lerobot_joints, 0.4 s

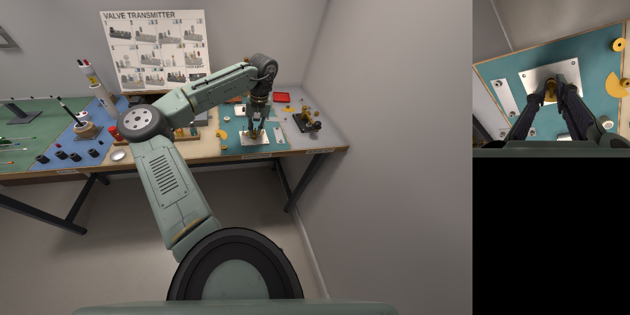R joints -40 99 81 97 -101 -98 -49, 735 -84 48, 0 0 -100, 17 99 0, 18. Torso joints 606. Base. Camera 233 -1 482, 64 -1 -76, -1 -100 0
{"j1.pos": -40.0, "j2.pos": 99.3, "j3.pos": 80.8, "j4.pos": 97.1, "j5.pos": -100.5, "j6.pos": -97.9, "j7.pos": -48.9, "grip.pos": 15, "t1.pos": 606.4, "forward.pos": 0.0, "left.pos": 0.0, "turn_left.pos": 0.0}

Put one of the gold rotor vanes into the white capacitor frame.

{"j1.pos": -40.1, "j2.pos": 98.5, "j3.pos": 81.4, "j4.pos": 97.6, "j5.pos": -99.7, "j6.pos": -97.3, "j7.pos": -49.0, "grip.pos": 0, "t1.pos": 606.5, "forward.pos": 0.0, "left.pos": 0.0, "turn_left.pos": 0.0}
